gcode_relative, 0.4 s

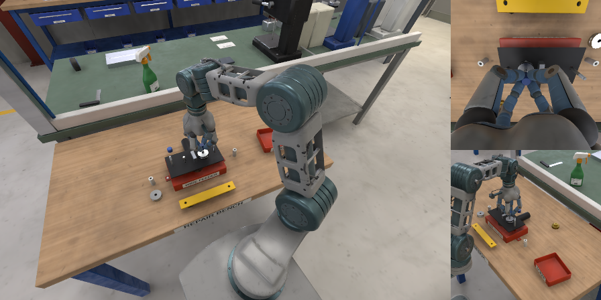R 482 -37 134, 1 0 -100, 77 64 0, 15, tips 0 -16 157, 17 0 157, 0 17 157, -17 0 157. Base. Camera 8 126 687, 56 -31 -76, -48 -88 0

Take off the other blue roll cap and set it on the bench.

G91 G1 X55.7 Y-19.9 Z13.7 A0.0 B0.0 C0.0 S0.2
